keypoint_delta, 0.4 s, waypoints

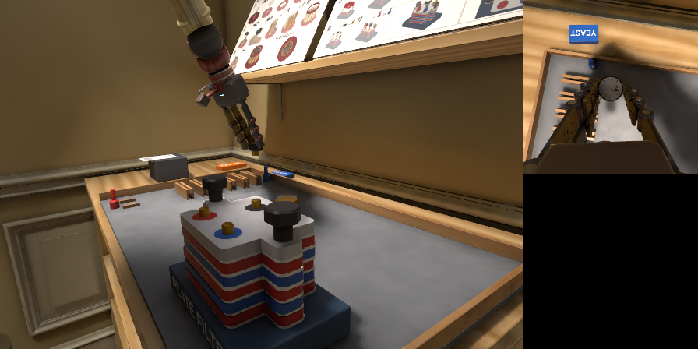R -30 104 872, 35 90 27, 67 -4 -74, 38. Camera 252, -1 23 97, 100 4 0

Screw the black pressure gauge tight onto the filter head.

R522459357469510482481507509
